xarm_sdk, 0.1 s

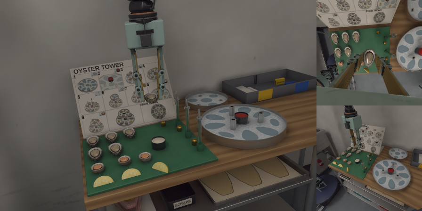R 609 349 207, 0 1 -100, 98 -22 0, 48. Base. Camera 400 -472 505, 25 89 -38, 95 -31 -9
arm.set_servo_cartesian([609.4, 348.9, 207.4, -179.9, -0.3, 77.4])
arm.set_gripper_position(229)
base.move(0.0, 0.0, 0.0)

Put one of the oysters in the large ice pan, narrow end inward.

arm.set_servo_cartesian([675.5, 346.2, 224.5, -179.9, -0.3, 67.6])
arm.set_gripper_position(218)
